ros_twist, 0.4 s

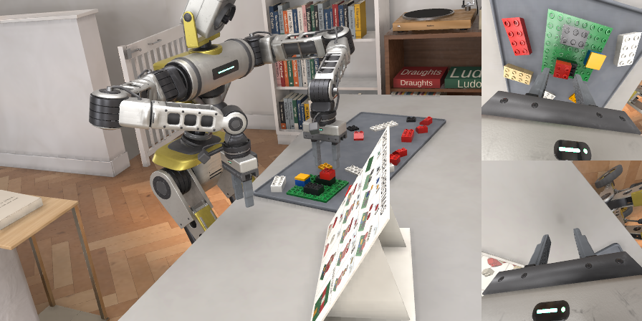R 371 -285 82, 0 0 -100, -92 40 0, 46. L 442 -3 76, 0 -1 -100, -100 -2 0, 46. Base. Camera 1234 -1235 717, -62 69 -38, 77 62 -13

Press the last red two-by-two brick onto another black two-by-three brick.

right_twist: {linear: {x: 0.000, y: 0.000, z: 0.000}, angular: {x: 0.00, y: 0.00, z: 0.00}}
right_gripper: {position: 0.046}
left_twist: {linear: {x: 0.081, y: 0.169, z: 0.018}, angular: {x: 0.00, y: -0.01, z: 0.08}}
left_gripper: {position: 0.046}
cmd_vel: {linear: {x: 0.000, y: 0.000}, angular: {z: 0.000}}
